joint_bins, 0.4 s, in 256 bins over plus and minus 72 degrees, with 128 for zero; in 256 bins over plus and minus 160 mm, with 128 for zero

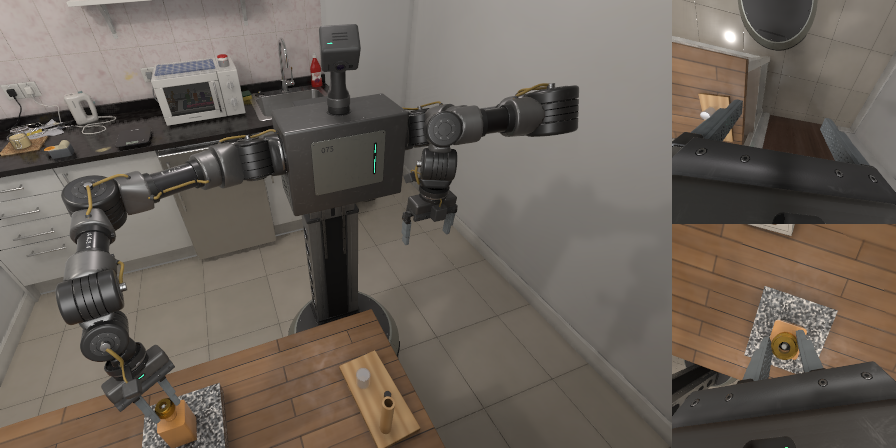R joints 110 70 -121 84 -59 14 -105, 538 -556 172, 29 18 -94, 53 -85 0, 34. L joints 115 21 -89 136 -80 23 -153, 365 130 292, 0 0 -100, 0 100 0, 110. Torso joints 781. Base. Camera 955 -294 899, -74 22 -63, 31 95 -4

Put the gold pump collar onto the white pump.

126 128 128 127 130 128 128 59 128 128 128 128 128 128 128 255 128 128 128 128
